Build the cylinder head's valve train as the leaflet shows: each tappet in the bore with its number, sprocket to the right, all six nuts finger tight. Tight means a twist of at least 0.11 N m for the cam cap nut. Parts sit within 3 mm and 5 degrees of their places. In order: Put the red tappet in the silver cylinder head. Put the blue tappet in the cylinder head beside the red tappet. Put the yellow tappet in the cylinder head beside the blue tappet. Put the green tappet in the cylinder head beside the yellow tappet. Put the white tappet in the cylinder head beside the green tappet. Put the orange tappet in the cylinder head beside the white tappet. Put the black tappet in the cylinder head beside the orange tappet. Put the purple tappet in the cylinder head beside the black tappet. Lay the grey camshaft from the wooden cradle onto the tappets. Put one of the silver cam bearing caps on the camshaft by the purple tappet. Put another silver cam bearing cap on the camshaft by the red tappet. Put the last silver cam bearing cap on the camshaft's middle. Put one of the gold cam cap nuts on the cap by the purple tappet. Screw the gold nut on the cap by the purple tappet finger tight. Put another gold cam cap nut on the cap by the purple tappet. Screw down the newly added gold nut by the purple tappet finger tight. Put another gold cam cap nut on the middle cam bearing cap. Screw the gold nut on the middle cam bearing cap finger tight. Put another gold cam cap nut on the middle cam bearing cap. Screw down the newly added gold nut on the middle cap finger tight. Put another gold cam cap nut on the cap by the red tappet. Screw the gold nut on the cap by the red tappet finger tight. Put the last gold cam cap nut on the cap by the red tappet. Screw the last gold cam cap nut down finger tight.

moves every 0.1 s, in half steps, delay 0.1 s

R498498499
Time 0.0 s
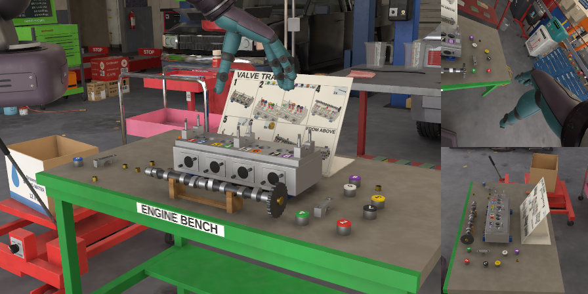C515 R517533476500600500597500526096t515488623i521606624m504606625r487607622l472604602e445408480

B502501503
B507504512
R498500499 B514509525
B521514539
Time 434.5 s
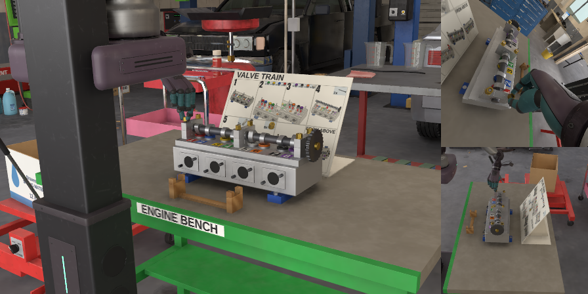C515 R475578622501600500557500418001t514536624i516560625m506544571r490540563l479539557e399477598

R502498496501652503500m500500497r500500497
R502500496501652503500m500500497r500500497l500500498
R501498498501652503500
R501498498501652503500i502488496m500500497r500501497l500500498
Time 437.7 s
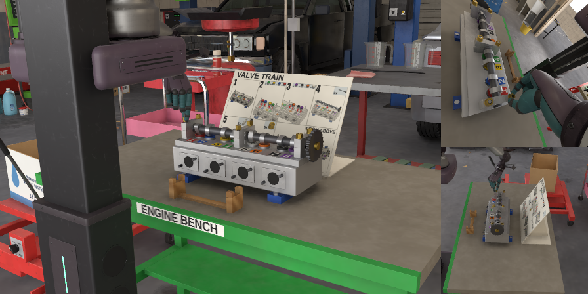C515 R475578623501600500519500402001t515536624i516560625m507545563r490543556l478542551e409476605

R500498496499530502500
hold
hold
hold
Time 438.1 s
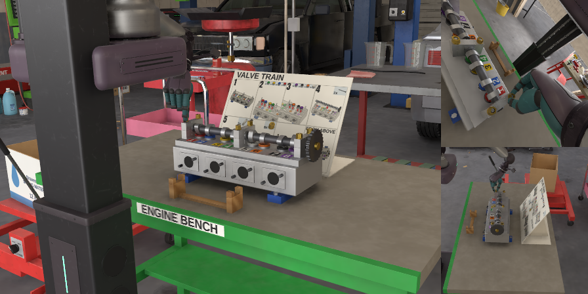C515 R475578623501600500494500400001t515536624i516560625m507545563r490543556l478542551e415476608

R500498496499496502500t503511497i501491497
R500498496500490500500t501504499i500497499
R500496496500474500500t500499500i500501500
R500496496500456500500t500497500i500503500e461500479
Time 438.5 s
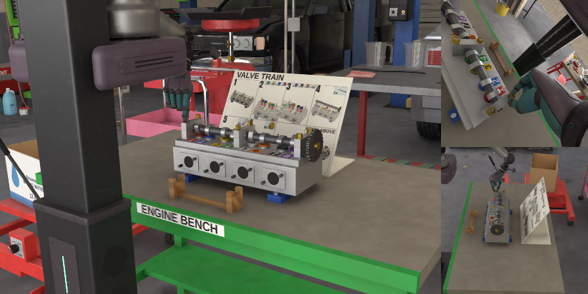C515 R475578623500600500496500400002t516535624i516560625m507545563r490543556l478542551e415476608

R500494496502424501500t500496500i500505500
R500494496500394500500e417496446
R499494497500370500500i500502500
R499496497500358500500t500497500m500501503r500499504l500499501
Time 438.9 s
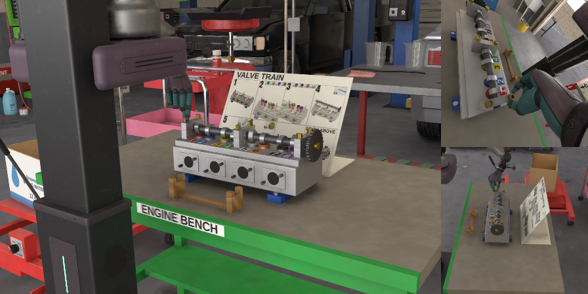C515 R476577622500600500531500405008t515531624i516564625m507545563r490543556l478542551e407475603

R499496497500352500500t500497500i500501500m500500506l501498505
R499498497501352498500r500497504l500499504
R499498497501352498500t500498500m500499506r500499505l500499503
R499498497501352498500m500500504r500499505l500499505
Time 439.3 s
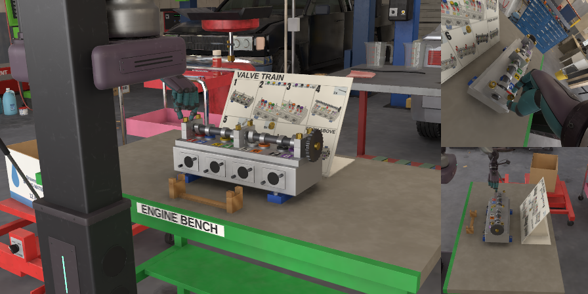C515 R476577623499600500591501458012t515529624i516566625m507545568r490541560l479540554e394469591

R502498496501352498500m500500502
R502498496501350498500i499500500m500500502
R501496498501350498500r500500501e647426568
R496496500502350501500r500500501
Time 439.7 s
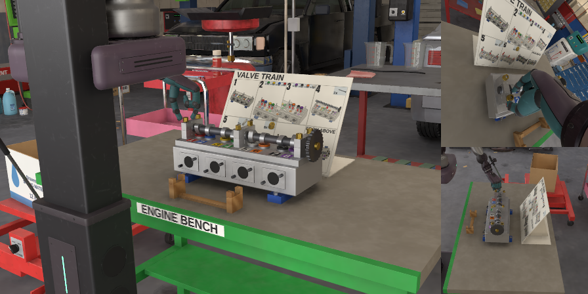C515 R476577622500600499592500540013t515528624i516566625m507544571r490540565l478539559e403454593

R491498500503352504500m499500502e641490567
R490500497502352505500e632512563
R492500494502352505500e616528555
R495500493500352504500m500500501e600536545
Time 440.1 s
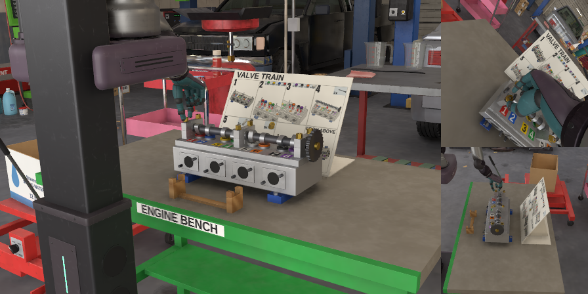C515 R476577623502600499531500595013t515527624i515566625m506544573r490540566l478539559e426450604

R499500493500352504500e582542538
R502498492498352504500
R504498493498352504500e539550528
R504498493499350502500e520552523
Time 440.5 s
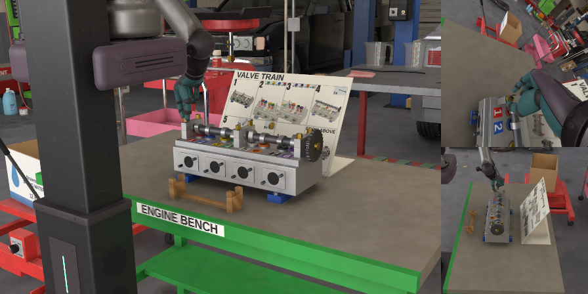C515 R475577623501600500449500586013t515527624i515566625m506544574r490540566l478539559e440456610

R504500493499350502500e501556521
R504500493499352502500e490554515
R504498496497352501500e475548510
R504498497497352501500
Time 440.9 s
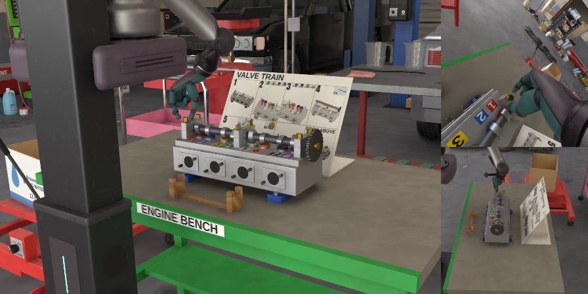C515 R475577623500600501402500519013t515527624i515566625m506544574r490540566l478539559e441464613

R504498497498352499500
R504500497498352499500e428538491
R503502499500352500500
R501502498500352500500
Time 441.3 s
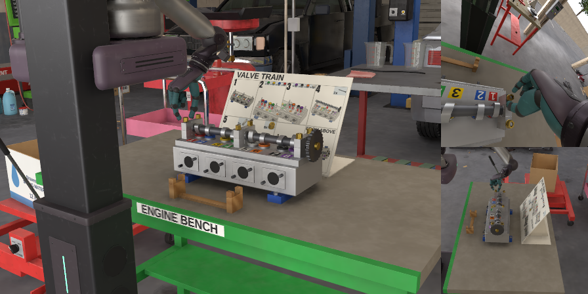C515 R475577622500600500421500439013t515527624i515566625m506544574r490540566l478539559e433470613

R501504498500352500500
R501504498501352498500
R500502500499350497500
R500500500499352497500
